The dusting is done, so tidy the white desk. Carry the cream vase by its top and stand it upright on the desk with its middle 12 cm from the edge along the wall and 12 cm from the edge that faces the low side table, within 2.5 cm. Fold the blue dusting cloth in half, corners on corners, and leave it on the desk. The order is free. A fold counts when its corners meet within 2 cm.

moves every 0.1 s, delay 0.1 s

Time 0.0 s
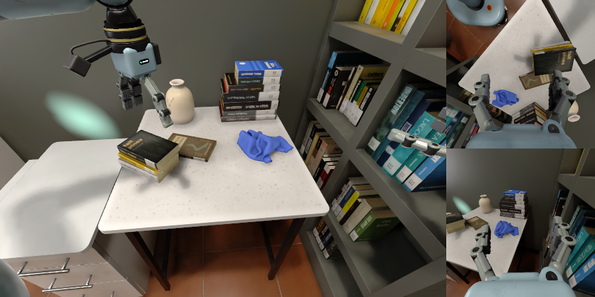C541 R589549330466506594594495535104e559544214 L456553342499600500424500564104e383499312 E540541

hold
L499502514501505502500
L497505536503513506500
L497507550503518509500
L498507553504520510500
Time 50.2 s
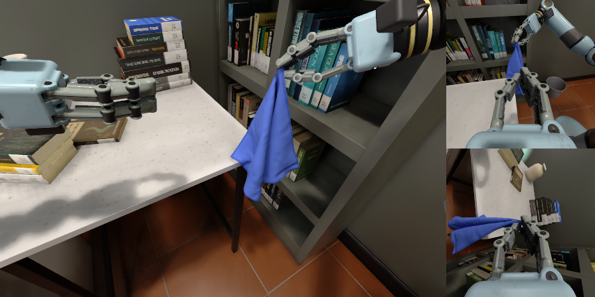C542 R525532337416542535480417552002e554546249 L475531310592517536535507407000e360507243 E515542

hold
hold
hold
hold
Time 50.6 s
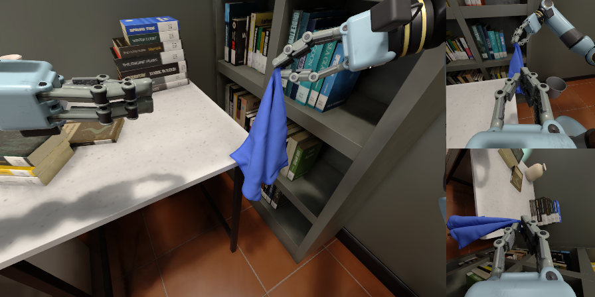C542 R523532337416542534480417552002e554546250 L474531310591517537537507407000e360507241 E515542

hold
hold
hold
hold
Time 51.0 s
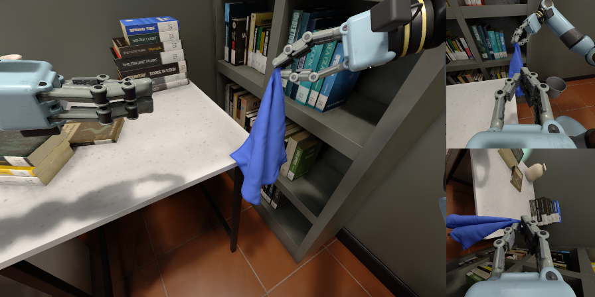C542 R523532338416542534479417552002e554546250 L474531310591517537537507407000e360507241 E515542

hold
hold
hold
hold
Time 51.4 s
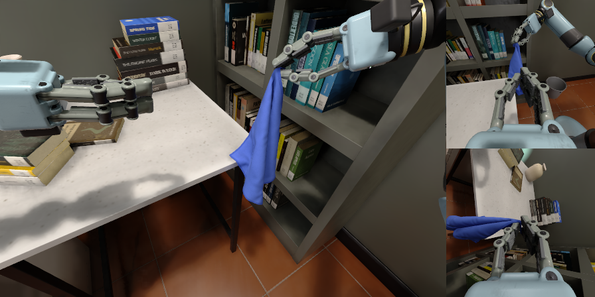C542 R523532338416542534479417552002e554546250 L474531310591517537537507407000e360507241 E515542

hold
hold
hold
hold
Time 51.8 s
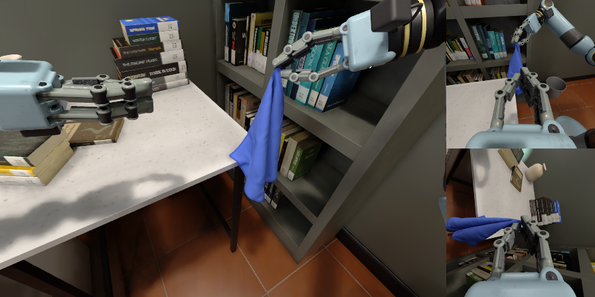C542 R523532338416542534479417552002e554546250 L474531310591517537537507407000e360507241 E515542

hold
hold
hold
hold
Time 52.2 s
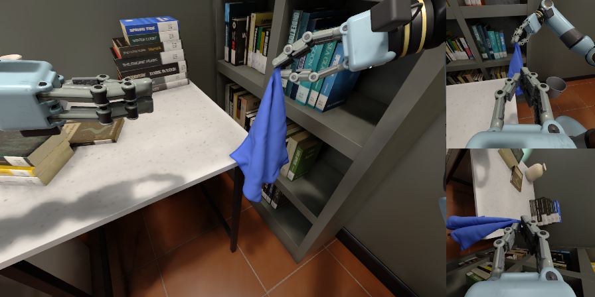C542 R523532338416542534479417552002e554546250 L474531310591517537537507407000e360507241 E515542

hold
hold
hold
hold
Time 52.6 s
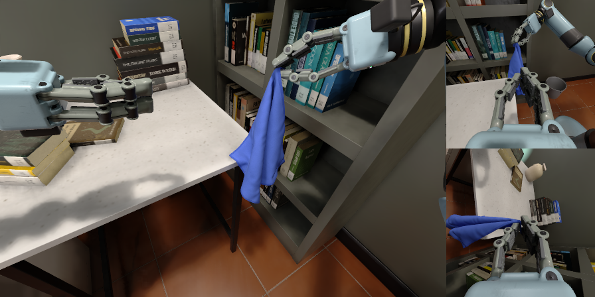C542 R523532338416542534479417552002e554546250 L474531310591517537537507407000e360507241 E515542

hold
hold
hold
hold
